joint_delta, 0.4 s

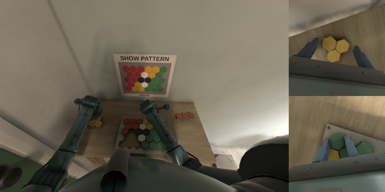R joints 16 -6 -19 90 -26 -106 86, 452 -179 34, 11 -41 -91, -96 -27 0, 40. L joints 28 8 -22 82 -4 -95 62, 547 223 54, 29 29 -91, 70 -71 -1, 92. Torso joints 474. Base. Head -11 44. Camera 110 -16 606, 71 -14 -69, -20 -98 0

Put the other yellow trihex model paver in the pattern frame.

R502499500510499489495510 B500500500
